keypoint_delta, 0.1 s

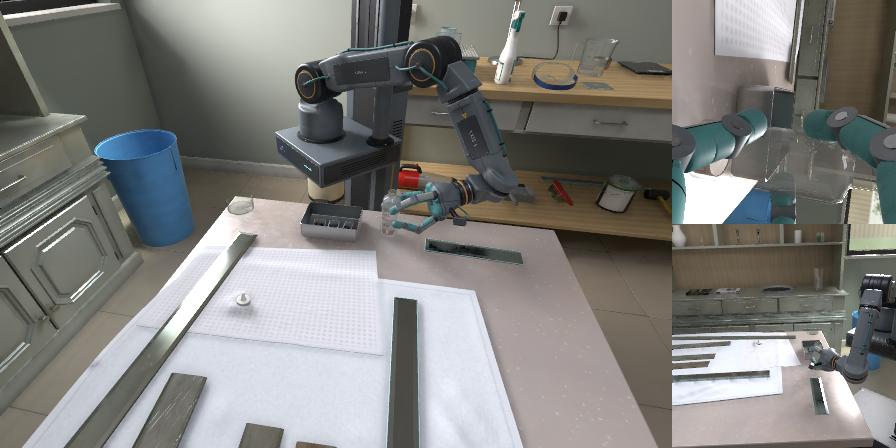R 136 476 684, -95 22 -22, -30 -85 44, 40, tips 0 -21 147, 18 12 147, -37 21 152. Camera 546, 0 59 81, 100 0 0

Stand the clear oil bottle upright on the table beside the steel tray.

R500502500496487507505512494t500501500i498502500m509495499
